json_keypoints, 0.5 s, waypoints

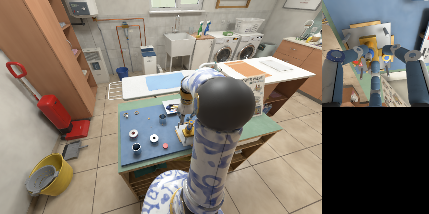R 435 -115 147, 4 -5 -100, 79 -60 6, 31, tips 0 -23 147, 20 12 146, -21 12 147. Base. Camera 20 130 685, 71 -18 -68, -25 -97 0
{"arm": {"points": [430.8, -109.1, 267.2, 415.2, -100.0, 145.9, 455.6, -130.7, 149.1], "thumb": [0.0, -23.3, 146.7], "index": [19.7, 12.0, 146.3], "middle": [-20.5, 12.1, 146.7]}, "base": [0.0, 0.0, 0.000]}

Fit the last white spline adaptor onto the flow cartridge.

{"arm": {"points": [538.5, 48.1, 230.4, 516.0, 51.0, 109.8, 565.4, 38.1, 111.1], "thumb": [0.0, -23.5, 146.7], "index": [19.8, 12.2, 146.3], "middle": [-20.8, 12.1, 146.7]}, "base": [0.2, 0.0, 0.000]}
